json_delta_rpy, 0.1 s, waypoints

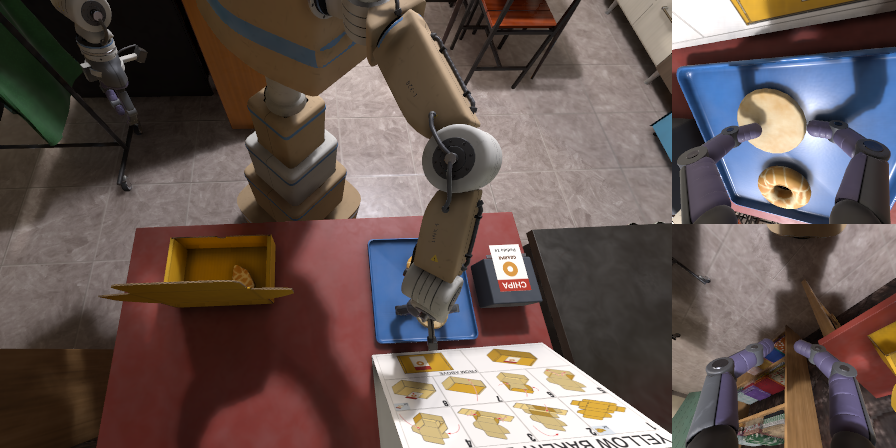R 392 -112 188, 26 0 -97, 0 100 0, 23, tips 0 -20 146, 0 19 146. L 210 706 10, -16 16 -97, 67 -70 -23, 47, tips 0 33 130, 0 -31 130. Base. Camera 450 579 800, -30 -22 -93, -68 73 5

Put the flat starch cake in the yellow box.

{"right": {"position": {"x": -0.4, "y": 0.6, "z": 0.2}, "thumb": {"thumb_x": 0.0, "thumb_y": 0.2, "thumb_z": -0.2}, "index": {"index_x": 0.0, "index_y": 0.7, "index_z": -0.2}}, "left": {"position": {"x": -12.2, "y": 12.2, "z": -0.2}, "rotation": {"roll": -0.3, "pitch": -0.5, "yaw": 0.5}, "grip": 0.38, "thumb": {"thumb_x": 0.0, "thumb_y": 0.2, "thumb_z": 0.6}, "index": {"index_x": 0.0, "index_y": -0.1, "index_z": -0.1}}, "base": {"forward": -0.1, "left": 0.0, "turn_left": 0.0}}
